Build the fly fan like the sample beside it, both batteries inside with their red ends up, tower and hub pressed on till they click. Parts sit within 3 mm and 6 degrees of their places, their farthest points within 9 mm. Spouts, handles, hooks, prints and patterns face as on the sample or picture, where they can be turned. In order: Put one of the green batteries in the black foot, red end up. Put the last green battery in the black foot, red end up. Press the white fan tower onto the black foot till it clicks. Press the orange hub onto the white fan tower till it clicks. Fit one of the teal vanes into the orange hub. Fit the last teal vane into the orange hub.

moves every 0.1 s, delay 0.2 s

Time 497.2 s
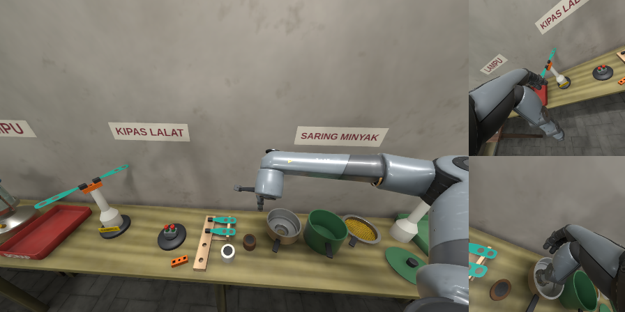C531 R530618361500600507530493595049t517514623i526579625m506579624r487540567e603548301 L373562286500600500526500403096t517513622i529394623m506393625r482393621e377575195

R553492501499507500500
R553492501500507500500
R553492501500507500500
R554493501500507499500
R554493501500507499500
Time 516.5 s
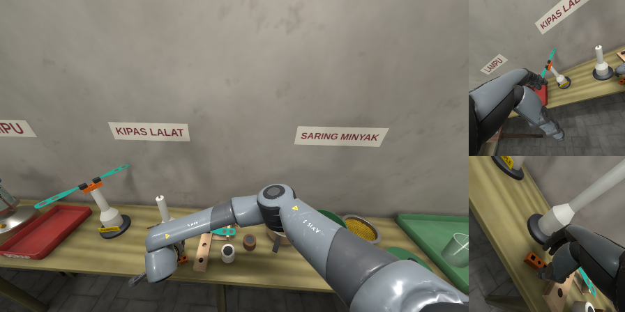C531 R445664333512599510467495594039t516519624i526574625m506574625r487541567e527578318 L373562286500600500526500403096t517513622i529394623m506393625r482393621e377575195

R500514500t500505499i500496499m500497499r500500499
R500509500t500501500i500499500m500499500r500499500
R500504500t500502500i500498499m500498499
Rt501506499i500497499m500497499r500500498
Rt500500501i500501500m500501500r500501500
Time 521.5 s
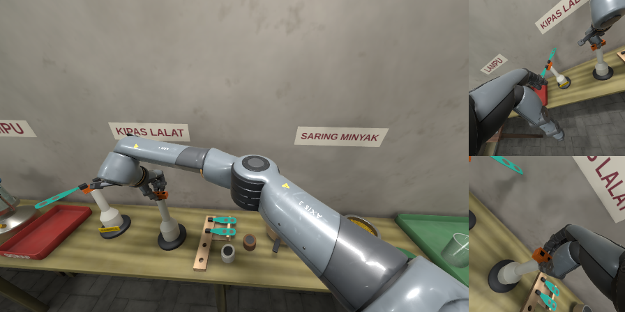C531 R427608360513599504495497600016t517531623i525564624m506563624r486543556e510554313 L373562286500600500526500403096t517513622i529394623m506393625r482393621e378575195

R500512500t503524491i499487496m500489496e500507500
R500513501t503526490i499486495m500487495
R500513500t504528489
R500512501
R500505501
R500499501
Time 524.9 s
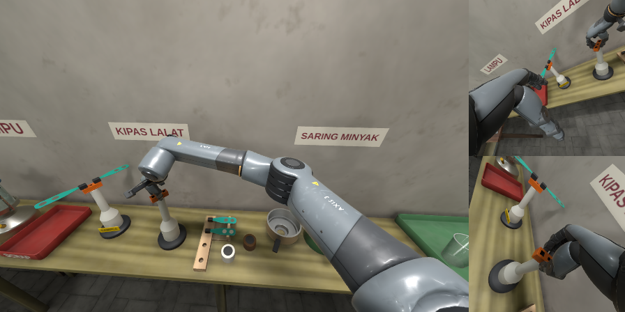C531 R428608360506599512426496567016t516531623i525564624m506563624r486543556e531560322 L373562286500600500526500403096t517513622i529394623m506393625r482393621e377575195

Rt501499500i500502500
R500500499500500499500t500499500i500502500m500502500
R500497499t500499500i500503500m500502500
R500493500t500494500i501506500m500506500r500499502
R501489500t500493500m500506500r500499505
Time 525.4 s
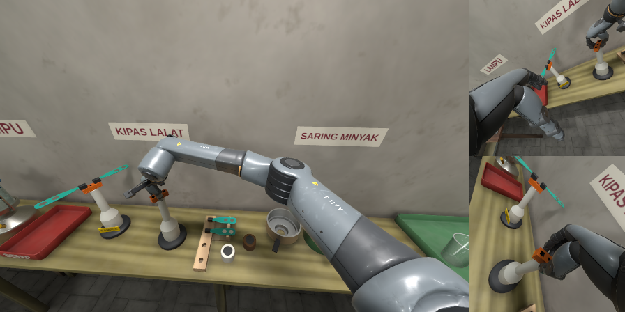C531 R428608360506599512426496567021t517529623i525566624m506565624r486543556e531560322 L373562286500600500526500403096t517513622i529394623m506393625r482393621e377575195

R501486500r500499506
R502480501500502500500r500499505
R505476502500505500500r500499505
R514480506500510500500r500499504
R522488510500515500500r500499503
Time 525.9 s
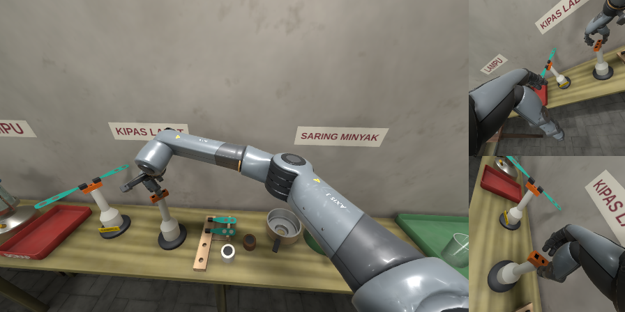C531 R428601360506599512427497568034t516522623i526572624m506572625r487541562e531557322 L373562286500600500526500403096t517513622i529394623m506393625r482393621e377575195

R529503512500517500500
R532517514500518500500r500500501
R533529514500518499500
R533536514500518499500
R531539513500517500500
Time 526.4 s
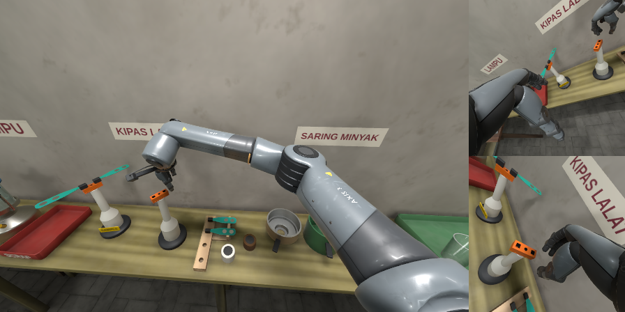C531 R441599365509599510448496585034t516521623i526572624m506572625r487540566e538553324 L373562286500600501526501403096t517513622i529394623m506393625r482393621e377575195

R530541513500516499500
R528542512500515499500e507519500
R526543511500514500500e507522499
R524546510500514500500
R522547509501513499500
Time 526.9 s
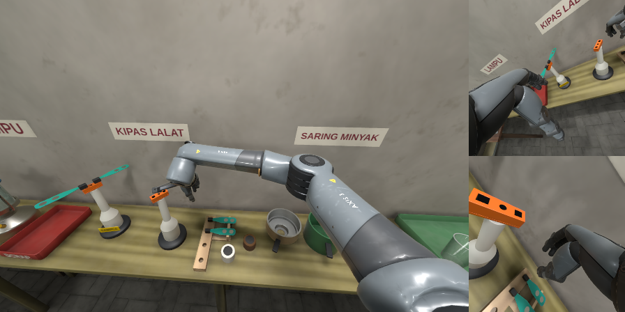C531 R458621372512599506477497597034t516521623i526572624m506572625r487540567e544561324 L373562286500600500526501403096t517513622i529394623m506393625r482393621e377575195

R520547508501512499500
R516545507500511500500
R511540504500509500500
R506533502500506500500
R503524501
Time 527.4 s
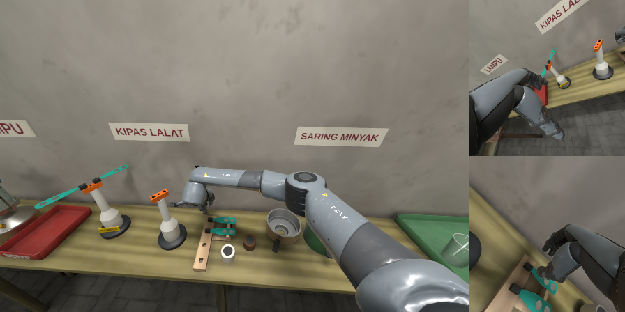C531 R470647377514599503501497600034t516521623i526572624m506572625r487540567e544573323 L373563286500600500526500403096t517513622i529394623m506393625r482393621e377575195

R501515500
R500506500501500500500
hold
R500500500
R500500500
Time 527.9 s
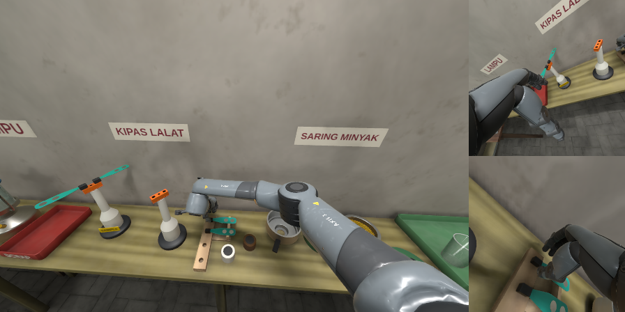C531 R471659378514599502507497600034t516521623i526572624m506572625r487540567e541578321 L373563286500600500526500403096t517513622i529394623m506393625r482393621e377575195

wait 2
R500504500t500505500i500496500m500495500
R500509500
R500513500i500496500m500495500
R500514500t500504500i500496500m500497500
R500512499t501505499m500497499r500500499
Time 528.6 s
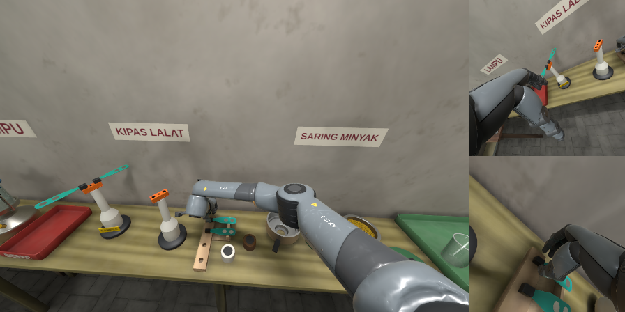C531 R471661378514599503507496600026t516525623i525569624m506568625r487540567e540579320 L373562286500600500526500403096t517513622i529394623m506393625r482393621e377575195

R500508500t501500500i500499500m500499500r500500501
Rt500503499i500498499m500498499r500500499
Rt501509498i500495499m500495499r500500497
Rt501512497i500494499m500494498r500500497
R500501500r500500497
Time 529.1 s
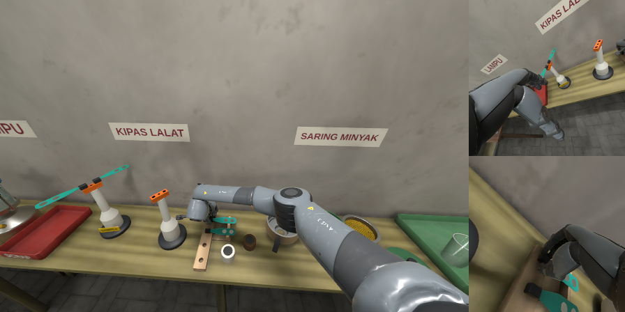C531 R471666378514599503507496600019t517529623i525565624m506564624r487540566e538582320 L373562286500600501526501403096t517513622i529394623m506393625r482393621e377575195

Rm500496499r500500497
Rt502515495i499492498m500492497
R500502500t503523491i499488496m500488495r500500497
Rr500500497
Rt503524490i499487496m500487495
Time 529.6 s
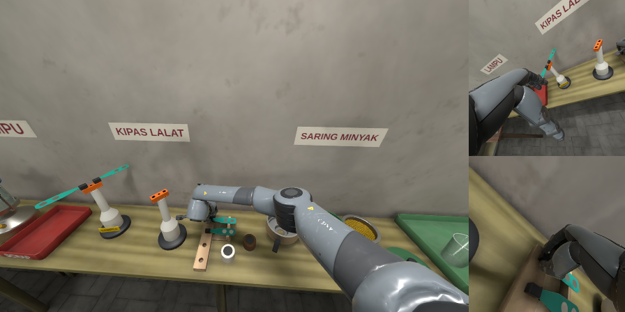C531 R471666378514599503507496600010t517535622i525561624m506561623r487540561e538582319 L373562286500600500526501403096t517513622i529394623m506393625r482393621e377575195

Rt503524490r500501498
R500501500i499487495r500501498
R500497500
R500490500
R500483500t502519493i499491497m500491496r500501499
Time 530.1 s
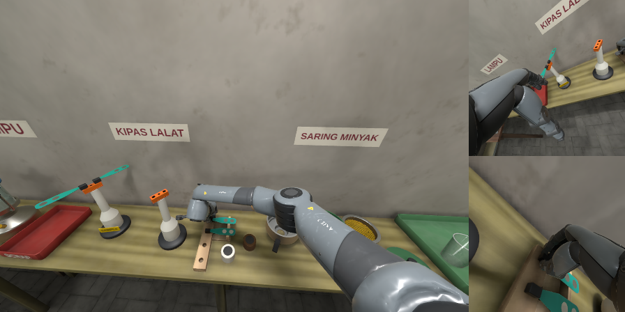C531 R471666378514599503507496600009t517535622i525560624m506560624r487541558e538582319 L373562286500600500526501403096t517513622i529394623m506393625r482393621e377575195

R501480500t502517494i499492497m500492496
R500477500499495500500r500501499e511491505
R499473500499490500500e518490505
R496464498500486500500
R492455497500483500500
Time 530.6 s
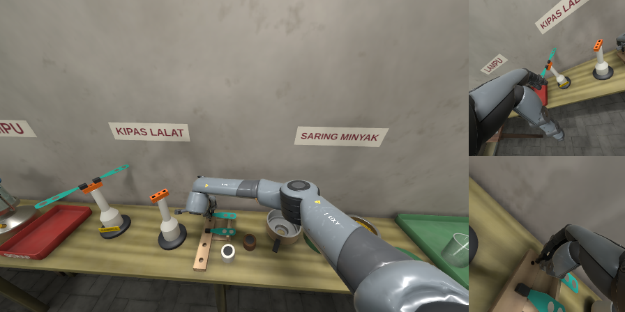C531 R471655378514599503502497600009t517535622i525561624m506560624r486542556e542577321 L373562286500600500526501403096t517513622i529394623m506393625r482393621e377575195

R488450496499483500500
R485450494499483500500
R481452493500484500500
R478453493500485500500
R475454492499485500500t502517494
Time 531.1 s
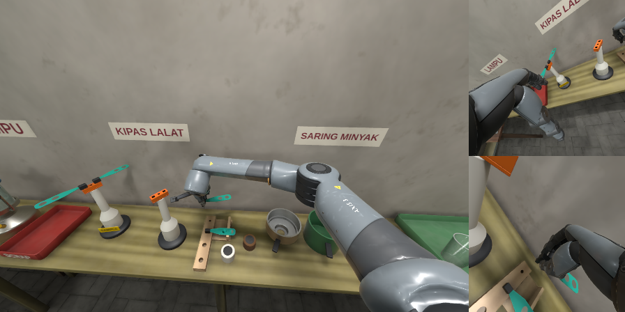C531 R465630376512599507471497595009t517535622i525561624m506560624r486543556e550565324 L373562286500600500526501403096t517513622i529394623m506393625r482393621e377575195

R473456491499486500500
R470458490500487500500
R468460489500487500500
R466463488500487500500
R465468488500487500500
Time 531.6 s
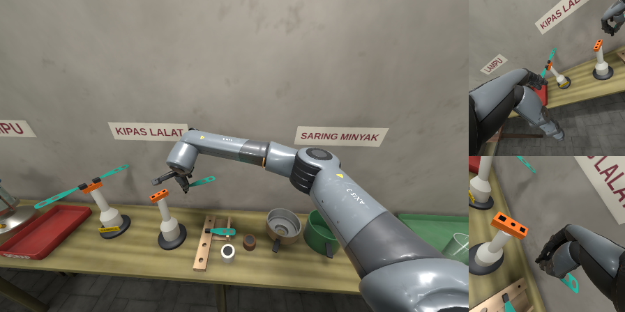C531 R449605371510599510446497584009t517535622i525561624m506560624r486543556e546555324 L373562286500600500526500403096t517513622i529394623m506393625r482393621e377575195

R469481490500489500500
R475493491500490501500
R486504495500494501500
R496509499
R501508501
